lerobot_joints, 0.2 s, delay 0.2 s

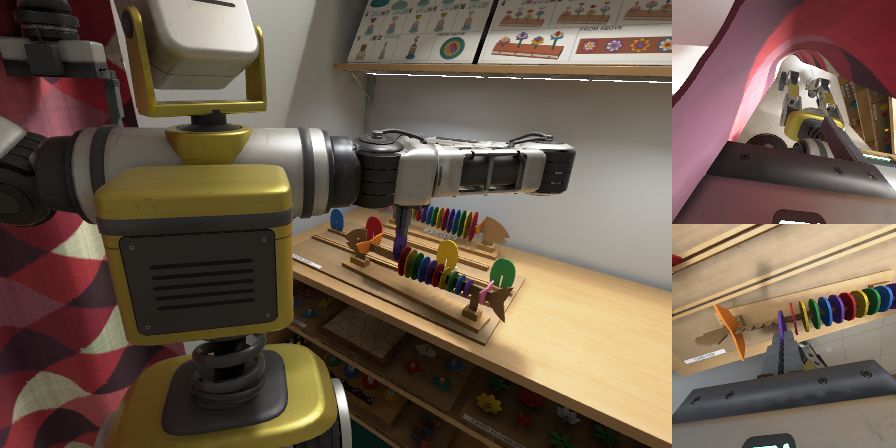R joints 95 92 -98 120 -92 87 85, 322 -403 169, 0 0 -100, -83 -55 0, 3. L joints 17 133 37 130 157 -95 52, 186 212 433, 0 0 -100, 0 -100 0, 110. Torso joints 439. Base. Camera -441 -54 520, 90 -21 -38, -21 -98 3
{"right_j1.pos": 95.0, "right_j2.pos": 92.1, "right_j3.pos": -98.1, "right_j4.pos": 120.3, "right_j5.pos": -91.8, "right_j6.pos": 87.5, "right_j7.pos": 84.7, "right_grip.pos": 3, "left_j1.pos": 17.0, "left_j2.pos": 132.8, "left_j3.pos": 36.9, "left_j4.pos": 130.1, "left_j5.pos": 157.2, "left_j6.pos": -94.7, "left_j7.pos": 52.0, "left_grip.pos": 100, "t1.pos": 439.4, "forward.pos": 0.0, "left.pos": 0.0, "turn_left.pos": 0.0}

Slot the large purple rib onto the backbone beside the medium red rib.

{"right_j1.pos": 91.0, "right_j2.pos": 91.5, "right_j3.pos": -100.7, "right_j4.pos": 119.6, "right_j5.pos": -95.0, "right_j6.pos": 81.6, "right_j7.pos": 85.0, "right_grip.pos": 0, "left_j1.pos": 17.0, "left_j2.pos": 132.8, "left_j3.pos": 36.9, "left_j4.pos": 130.1, "left_j5.pos": 157.2, "left_j6.pos": -94.7, "left_j7.pos": 52.0, "left_grip.pos": 100, "t1.pos": 439.4, "forward.pos": -0.1, "left.pos": 0.0, "turn_left.pos": 0.0}
